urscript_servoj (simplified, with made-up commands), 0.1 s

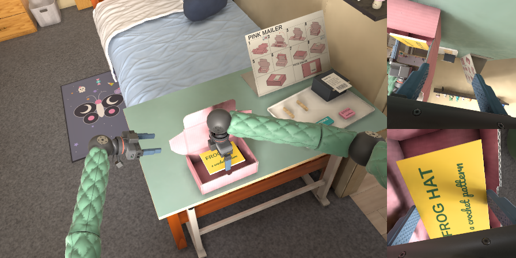R joints 64 17 -67 86 64 -101 150, 824 51 87, 0 0 -100, -100 -2 0, 104. L joints 64 43 -63 66 133 -72 98, 948 277 155, 2 -90 -43, 100 3 0, 70. Torso joints 753. Base. Camera 123 327 1129, 64 -16 -75, -36 -93 -10
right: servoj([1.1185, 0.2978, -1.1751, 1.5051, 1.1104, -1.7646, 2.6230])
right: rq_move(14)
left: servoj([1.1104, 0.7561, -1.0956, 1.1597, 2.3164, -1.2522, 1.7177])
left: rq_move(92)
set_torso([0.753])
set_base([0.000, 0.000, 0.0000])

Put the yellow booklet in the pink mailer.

right: servoj([1.0975, 0.2995, -1.1945, 1.4902, 1.0897, -1.7269, 2.6131])
right: rq_move(33)
set_base([0.000, 0.000, -0.0002])
